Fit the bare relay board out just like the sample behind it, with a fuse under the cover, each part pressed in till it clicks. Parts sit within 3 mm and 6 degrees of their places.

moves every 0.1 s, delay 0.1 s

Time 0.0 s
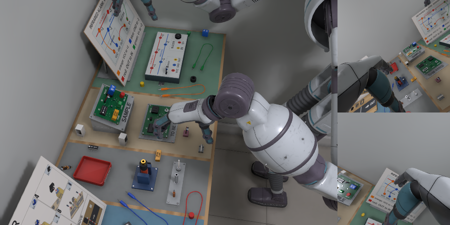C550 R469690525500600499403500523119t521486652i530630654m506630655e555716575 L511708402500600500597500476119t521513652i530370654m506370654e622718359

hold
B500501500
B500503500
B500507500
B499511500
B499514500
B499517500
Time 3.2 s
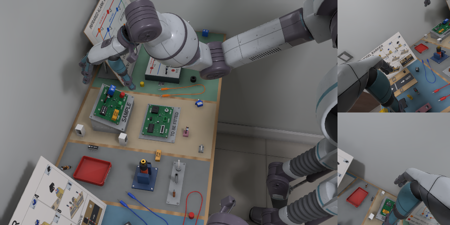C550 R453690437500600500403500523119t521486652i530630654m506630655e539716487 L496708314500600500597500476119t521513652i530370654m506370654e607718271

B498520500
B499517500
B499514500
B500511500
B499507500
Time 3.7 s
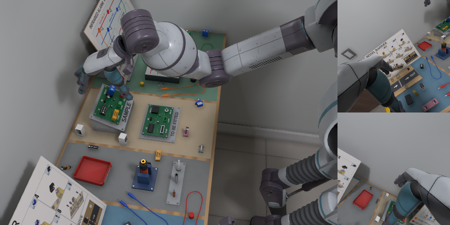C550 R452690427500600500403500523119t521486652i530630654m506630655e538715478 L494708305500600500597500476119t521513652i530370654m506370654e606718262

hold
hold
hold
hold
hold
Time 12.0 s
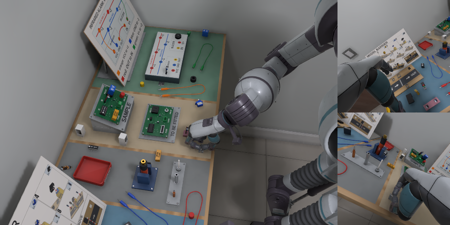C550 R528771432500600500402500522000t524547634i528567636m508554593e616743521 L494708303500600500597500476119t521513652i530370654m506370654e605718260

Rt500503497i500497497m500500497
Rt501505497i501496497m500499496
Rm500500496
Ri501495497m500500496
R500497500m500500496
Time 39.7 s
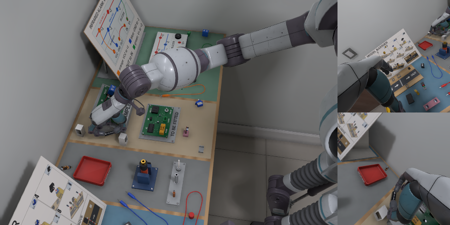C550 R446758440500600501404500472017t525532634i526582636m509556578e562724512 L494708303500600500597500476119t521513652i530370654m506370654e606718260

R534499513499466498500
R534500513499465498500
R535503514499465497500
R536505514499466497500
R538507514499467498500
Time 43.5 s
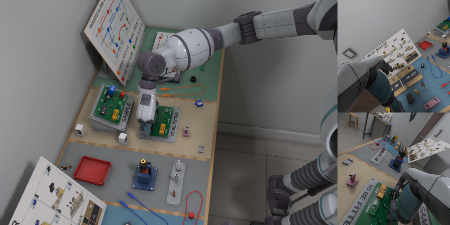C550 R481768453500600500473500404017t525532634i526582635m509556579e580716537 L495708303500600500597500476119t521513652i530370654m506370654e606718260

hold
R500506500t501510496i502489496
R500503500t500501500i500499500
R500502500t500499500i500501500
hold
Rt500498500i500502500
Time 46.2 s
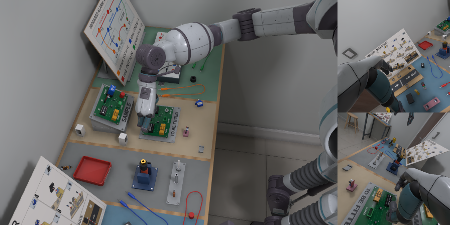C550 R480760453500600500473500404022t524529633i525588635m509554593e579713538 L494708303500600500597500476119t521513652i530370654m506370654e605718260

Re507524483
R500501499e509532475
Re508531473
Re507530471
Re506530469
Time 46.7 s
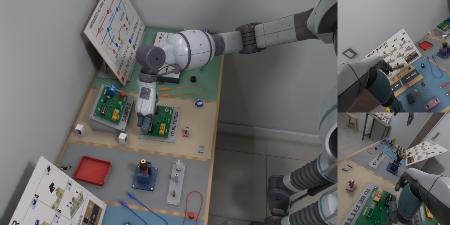C550 R480760453500600500473500404022t524529633i525588635m509554593e582724530 L494708303500600500597500476119t521513652i530370654m506370654e605718260

Re505529467
Re504527465
Re503521469
hold
hold
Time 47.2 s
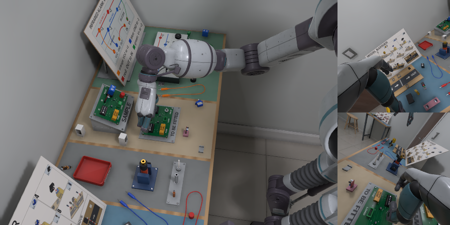C550 R480760453500600500473500404022t524529633i525588635m509554593e585737514 L494708303500600500597500476119t521513652i530370654m506370654e605718260

hold
hold
Rt500499503i499503504
Rt500490513i497514514
Rt501475519i497530518
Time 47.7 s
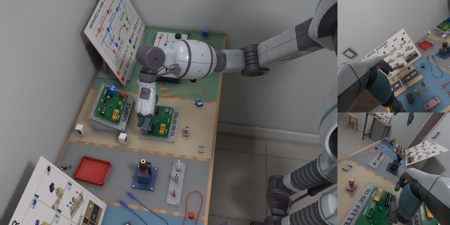C550 R480760453500600500473500404024t524528635i524590638m509554593e584738513 L494708303500600500597500476119t521513652i530370654m506370654e605718260

Rt499464515i498534512
Rt500469506i500526503
Rt497482500
hold
Rt498497499
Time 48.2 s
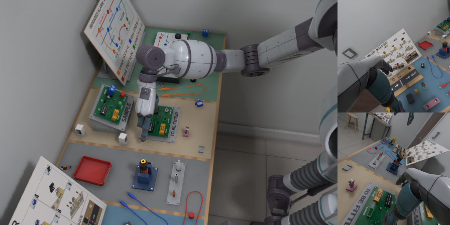C550 R480760453500600500473500404084t522488652i522630653m509554593e584738513 L494708303500600500597500476119t521513652i530370654m506370654e605718260

hold
R500497500
R501493501
R506491513500503501500
R514492530500506501500t500506501i500499500
R521493547500510502500t500510501i500496501e537500525
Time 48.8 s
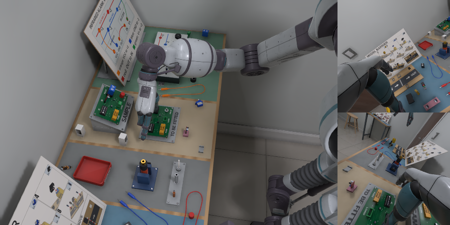C550 R481758454499600501471500404085t522486652i522630653m509554593e585737514 L494708303500600500597500476119t521513652i530370654m506370654e606718260

R525491555500513503500t499512501i499493501e545499528
R527491558501516503500t499511500i499491501e551498529
R528490559502518503500t500511500i500490501e552495528
R527490558502519503500t500511500i500490500e554494525
R527490558502520504500t500511500i500489500e554493521
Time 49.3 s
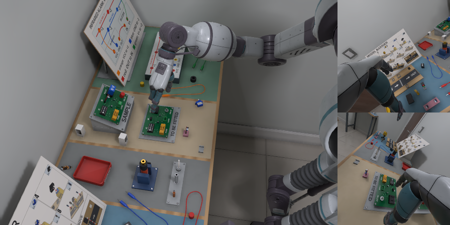C550 R493753481495600502450499414064t521502653i521619654m509554593e608736528 L494708303500600500597500476119t521513652i530370654m506370654e606718260

R527491558503522504500t500511500i500489500e554493518
R527491558503523504500t500512500i500489500e553492514
R526491558504524504500t500511500i500489500e550492509
R526490558504524504500t500509500i500489500e547493505
R526495558505524503500t500508500i501489500e544496500
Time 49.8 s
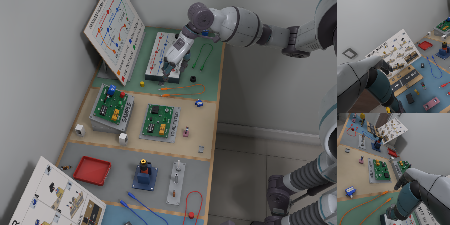C550 R506748510490599509421498439038t521520653i521601654m509554593e634733536 L494708303499600500597500476119t521513652i530370654m506370654e606718260

R526499558505524503500t500501500i501494500e541499495
R526503558506525502500t500504500i500494500m500500499e537501490
R526507558506525502500t500497500i499500500m499500500e533504487
R525508558506524502500t500501500i500497500e527505485
R525509558505523501500t500503500i500496500e522507485
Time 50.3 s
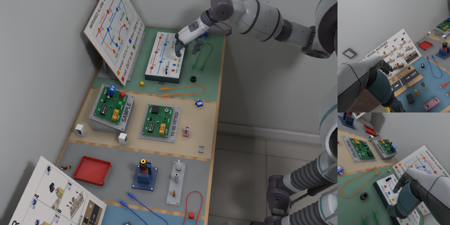C550 R520747540491598520403496477026t521526653i522590654m509554592e654732533 L494708303499600500597500476119t521513652i530370654m506370654e606718260

R525508559506522500500t501516497i502484497m500500497
R525510559506521500500t500501500i500499500m500500501
R525509559506520500500t500498501
R525509559505519500500
R524508556504516499500
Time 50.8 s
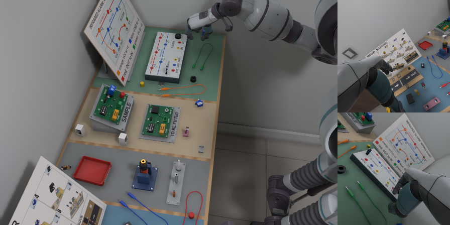C550 R533751570499596529401495513019t522530653i523585654m508554593e664734528 L494708303500600500597500476119t521513652i530370654m506370654e606718260

R522508551503513499500e502502497
R517507541503509499500
R512506529502506500500
R507503516502504500500
hold
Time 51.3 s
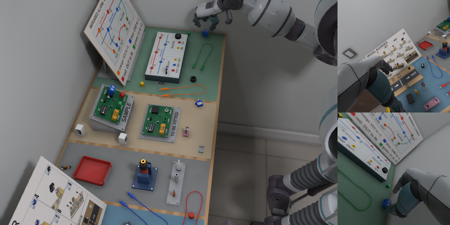C550 R543754593506594533406495533023t521528654i522588654m508554593e665734527 L494708303500600500597500476119t521513652i530370654m506370654e605718260

hold
hold
hold
hold
hold
R499508503500504499500
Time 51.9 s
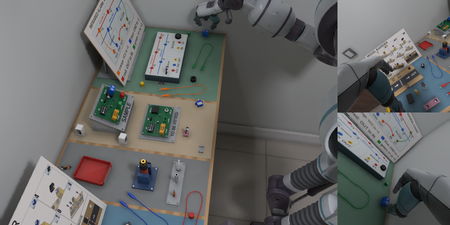C550 R544755595507594534406494534023t521528654i522588654m508554593e665735527 L494708303500600500597500476119t521513652i530370654m506370654e605718260

R499516505500508499500
R499521504500508499500
R499520502500506500500
R500517501
R501513500
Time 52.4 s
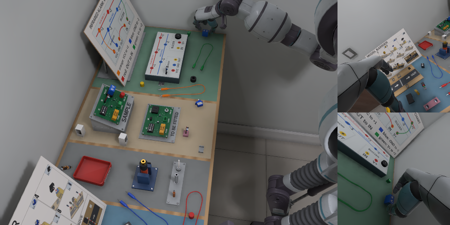C550 R544763596511594532410496544023t521528654i522588654m508554593e662738524 L494708303500600500597500476119t521513652i530370654m506370654e605718260

R501507500
hold
hold
Rt500504499i500499500
Rt500507499i500496500
Rt500506500
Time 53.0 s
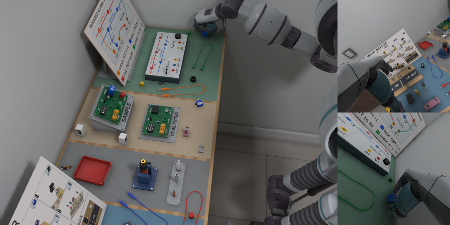C550 R544765596511594532410495544021t522529653i522587655m508554593e662739522 L494708303500600500597500476119t521513652i530370654m506370654e605718260

Ri501496500
Rt500503500i501496500
Rt500504500i501496500
Rt500504500i500496500
Rt500499500i499500500
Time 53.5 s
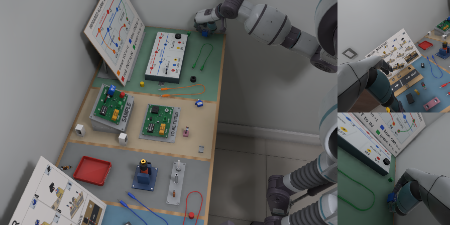C550 R544765596511594532410495544012t522535653i524582655m508554593e662739522 L494708303500600500597500476119t521513652i530370654m506370654e605718260

Rt501508498i501492498m500500498
Rt502518495i503483495m501499496
Rt502525492i504476492
Rm500500496
Rt502524492i503476492m500500496
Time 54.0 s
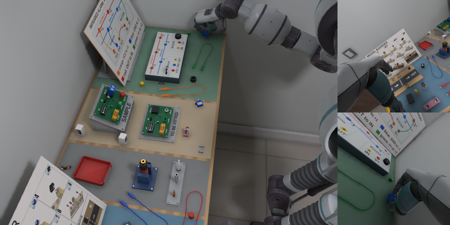C550 R544766596511594532410495544009t522538653i524580654m509553590e662739522 L494708303500600500597500476119t521513652i530370654m506370654e605718260

Rm500500496
Rm500500496
Rm500500496
R500497500
R500491500m500500496
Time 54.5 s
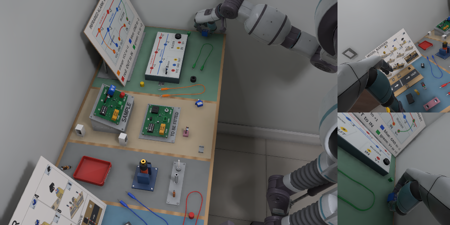C550 R544765596511594532410495544009t522538653i523580654m509554583e662739522 L494708303500600500597500476119t521513652i530370654m506370654e605718260

R496488492500498500500
R489489477500494500500
R482491461500490500500m500502498
R478490451500486500500
R475490445500482500500
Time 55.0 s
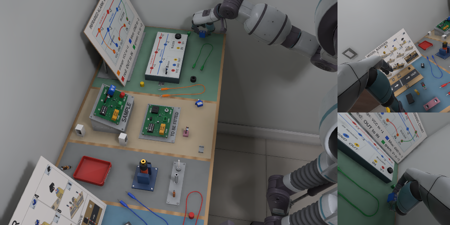C550 R539760586508594534406495535009t522538653i523580654m509555579e662739523 L494708303500600500597500476119t521513652i530370654m506370654e605718260

R474489443499478500500
R474490443499476500500e499493510
R475489443499475501500
R474490442499473501500
R474489443498472501500
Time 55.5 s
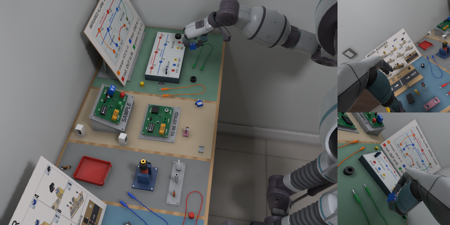C550 R526755557494594535400495497010t522538653i523580654m509556579e662736526 L494708303500600500597500476119t521513652i530370654m506370654e605718260

R474489443498471500500e486485523
R474490444498470500500e480486523
R474490444498470501500e475488522
R474492444498470501500e470490520
R473495443498471501500e464494514
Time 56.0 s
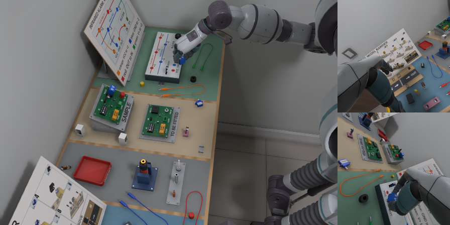C550 R512750529478594527414495450010t522538653i523580654m509556579e654729537 L494708303500600500597500476119t521513652i530370654m506370654e605718260

R473500444498471500500e460498508
R473506444498473500500e457503501
R472507444498474500500e454507496
R472507443498476500500e452510490
R472507444498478500500e451512486
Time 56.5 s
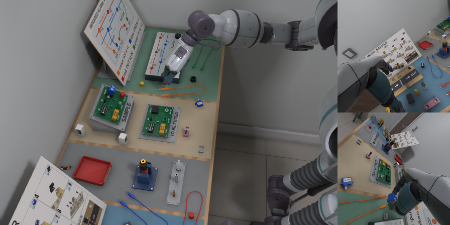C550 R498751500468594514446494416010t522538653i523580654m509556579e634729540 L494708303500600499597500476119t521513652i530370654m506370654e605718260

R474507448499481500500e455512483
R477507454499485500500
R483506465499490500500
R489508477499494500500
R495508488
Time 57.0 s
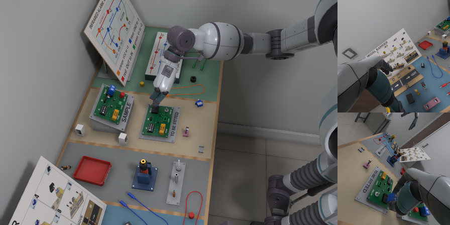C550 R487755477466594504470493405010t522538653i523580654m509556579e613734533 L494708303500600499597500476119t521513652i530370654m506370654e605718260

hold
hold
hold
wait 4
R499500501
R498502501499499500500
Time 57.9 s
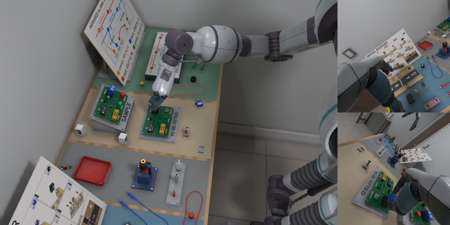C550 R486757475466594503471493405010t522538653i523580654m509556579e611735531 L494708303500600500597500476119t521513652i530370654m506370654e606718260

R498503502499498500500
R498503502498498500500
R499503502
R499505501
R500506500
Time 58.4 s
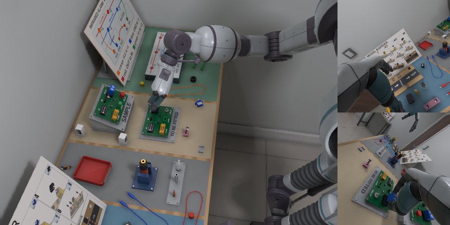C550 R485758475466594500473491404010t522538653i523580654m509556579e611735531 L494708303500600500597500476119t521513652i530370654m506370654e606718260

R500506500
R500506500
R500508500
R500510500
R499500500
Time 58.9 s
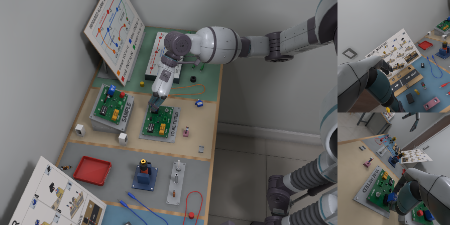C550 R485759475465594500473490404010t521538653i523580654m509556579e612735531 L495708303500600500597500476119t521513652i530370654m506370654e606718260

R499500500
hold
hold
hold
hold
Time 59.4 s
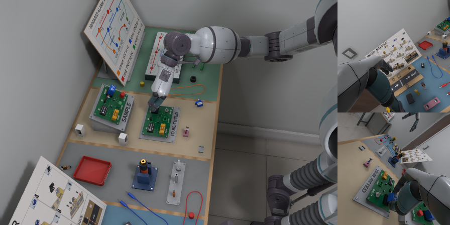C550 R485759475466594500473490404010t521538653i523580654m509556579e611735531 L494708303500600500597500476119t521513652i530370654m506370654e605718260

R500503500
R500505500
hold
hold
R500500501
R500496501
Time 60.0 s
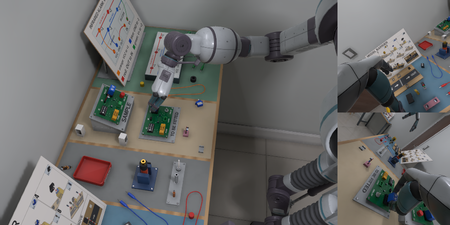C550 R485759475466594500473490404010t521538653i523580654m509556579e612735531 L495708303500600500597500476119t521513652i530370654m506370654e606718260

R500495500
R500496500
hold
hold
hold
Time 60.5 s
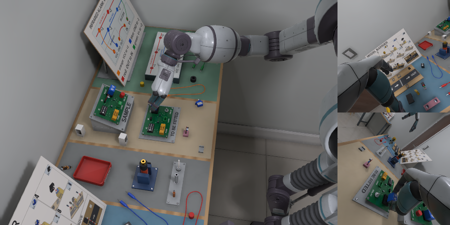C550 R485758475466594500473491404010t521538653i523580654m509556579e611735531 L494708303500600500597500476119t521513652i530370654m506370654e605718260

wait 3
R501499500501499500500
R501501500
R501503500
R501506500
R500506500
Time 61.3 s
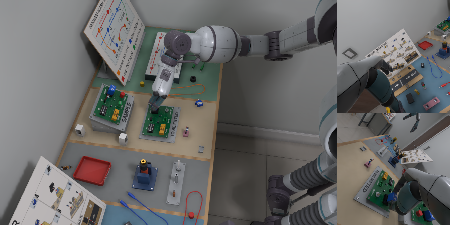C550 R486759475466594501474491404010t521538653i523580654m509556579e611735532 L494708303500600500597500476119t521513652i530370654m506370654e605718260

R500506500
R500508500
R500510500
R499500500500500500500
R499499500
